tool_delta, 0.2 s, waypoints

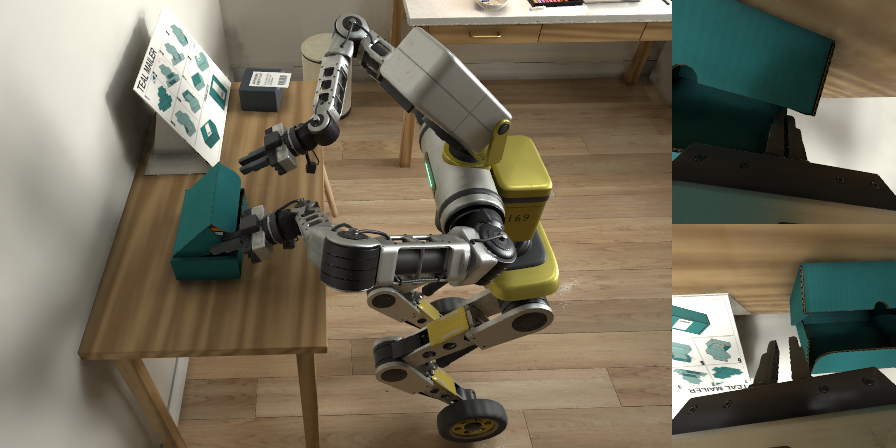R -217 870 995, -90 43 -11, 19 14 -97, 15. L -255 893 761, -94 34 -8, 10 6 -99, 2. Base. Camera 985, 0 73 68, 100 0 0

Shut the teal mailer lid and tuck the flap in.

R487489487494506483500 L500500500500499500498 B500500500
